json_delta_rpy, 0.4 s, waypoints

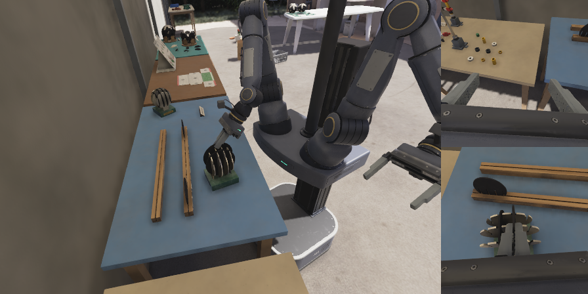R 424 -63 175, 65 -9 -75, -14 -99 0, 2. L 190 430 246, 88 -6 -47, -13 -98 -12, 110. Base. Camera 717 562 694, -35 -71 -61, -87 49 -7

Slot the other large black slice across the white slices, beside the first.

{"right": {"position": {"x": 0.3, "y": -0.1, "z": 0.6}, "grip": 0.14}, "left": {"position": {"x": -0.1, "y": -0.1, "z": 0.1}}, "base": {"forward": -0.1, "left": 0.0, "turn_left": 0.0}}
